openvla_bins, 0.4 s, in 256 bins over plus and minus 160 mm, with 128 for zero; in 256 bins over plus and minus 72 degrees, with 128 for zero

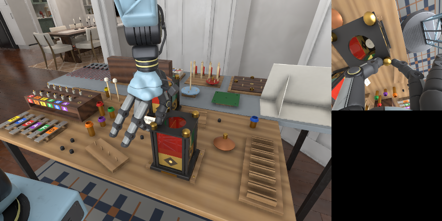R -40 36 571, 5 85 53, -71 40 -58, 22, tips 0 -23 176, 30 124 157, 0 22 179, -30 124 157. Base. Camera 541, -4 -85 -53

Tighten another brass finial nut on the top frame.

128 128 128 128 128 128 6 128 144 119 128 120 134 128 96 112 128 119 134 128 128 128
